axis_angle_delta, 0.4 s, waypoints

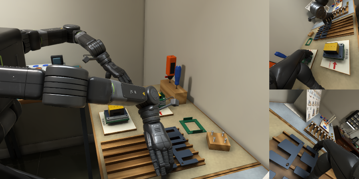R 604 -264 22, 2 -8 -100, 20 -98 8, 91, tips 16 -24 117, 22 82 125, 4 82 126, -13 117 116, -28 112 97. L 471 143 105, 6 -4 -100, -80 59 -7, 96, tips 16 20 119, 21 -113 120, 4 -98 126, -13 -114 118, -28 -111 98. Base. Camera 455 -765 529, 10 90 -42, 99 -11 0

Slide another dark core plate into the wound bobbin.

right position: -0.1 0.0 2.0; rotation: -0.04 0.04 1.00 0.8; gripper: 7.6; thumb: -0.1 0.2 0.1; index: 0.0 -1.1 -0.1; middle: 0.0 -0.6 -0.1; ring: 0.0 0.0 0.0; little: 0.0 0.2 -0.1
left position: 0.0 0.0 0.0; rotation: 0.48 -0.04 0.88 0.1; thumb: -0.1 0.0 0.0; index: 0.0 0.0 0.0; middle: 0.0 0.0 0.0; ring: 0.0 0.0 0.0; little: 0.0 -0.1 0.0
base: 0.0 0.0 0.0
